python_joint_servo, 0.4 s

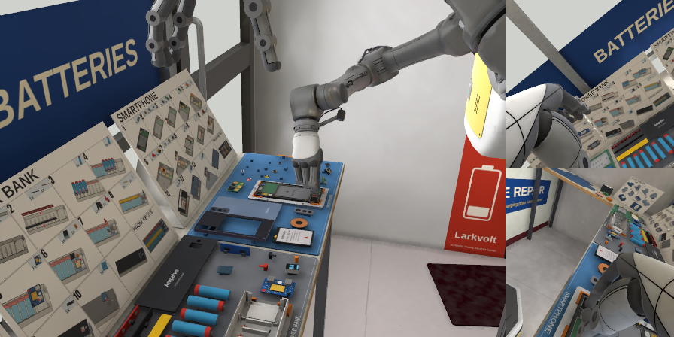R joints 44 48 -63 123 79 -56 -16, 445 -54 890, -17 4 -98, 0 100 4, 0, tips 18 41 123, 19 60 124, 7 48 73, -11 44 65. L joints 16 94 27 117 94 -94 33, 483 506 1346, 0 0 -100, -100 0 0, 104, tips 9 10 133, 25 -112 135, 6 -113 135, -11 -113 131. Torso joints 794. Base. Camera 299 1016 1464, 25 -87 -43, -96 -27 -1
right.servo_j([0.761, 0.846, -1.099, 2.142, 1.384, -0.970, -0.276])
right.gripper.move(0.000)
right.move_thumb(0.018, 0.041, 0.123)
right.move_index(0.019, 0.060, 0.124)
right.move_middle(0.007, 0.048, 0.073)
right.move_ring(-0.011, 0.044, 0.065)
left.servo_j([0.279, 1.637, 0.470, 2.043, 1.632, -1.643, 0.572])
left.gripper.move(0.104)
left.move_thumb(0.009, 0.010, 0.133)
left.move_index(0.025, -0.112, 0.135)
left.move_middle(0.006, -0.113, 0.135)
left.move_ring(-0.011, -0.113, 0.131)
torso.move(0.794)
base.move(0.000, 0.000, 0.000)

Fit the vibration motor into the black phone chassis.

right.servo_j([0.753, 0.839, -1.103, 2.124, 1.392, -0.962, -0.296])
right.move_thumb(0.019, 0.046, 0.121)
right.move_index(0.020, 0.056, 0.123)
